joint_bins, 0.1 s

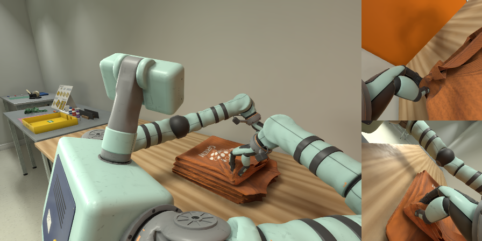R joints 95 61 -52 111 131 -77 0, 491 -44 98, 0 7 -100, -3 100 7, 4, tips 12 34 103, 17 50 105, 2 52 106. L joints 108 25 -43 37 117 -94 -13, 713 1 98, 0 0 -100, -28 96 0, 0, tips 17 -37 103, 18 -50 106, 6 -45 104. Torso joints 92. Base. Camera 18 -383 437, 57 78 -27, 80 -60 -4

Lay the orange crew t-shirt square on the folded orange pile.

125 128 128 129 125 130 127 0 128 128 128 128 128 128 128 128 128 126 128 128 130 126 130 127 0 128 128 128 128 128 128 128 128 128 128 128 128 128
